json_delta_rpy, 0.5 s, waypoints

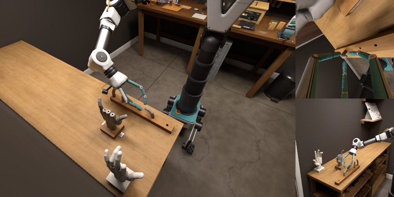R 492 -222 95, 4 73 -68, -93 -23 -30, 32, tips 0 -22 200, 20 11 200, -19 11 199. Base. Camera 871 -26 653, -60 -25 -76, -43 90 3

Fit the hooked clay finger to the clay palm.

{"arm": {"position": {"x": -6.7, "y": 46.9, "z": -23.3}, "rotation": {"roll": 0.4, "pitch": -2.4, "yaw": 2.0}, "thumb": {"thumb_x": 0.0, "thumb_y": -0.2, "thumb_z": 0.0}, "index": {"index_x": -0.5, "index_y": 0.1, "index_z": 0.1}, "middle": {"middle_x": 0.0, "middle_y": 0.1, "middle_z": -0.1}}, "base": {"forward": 0.0, "left": -0.2, "turn_left": 0.0}}
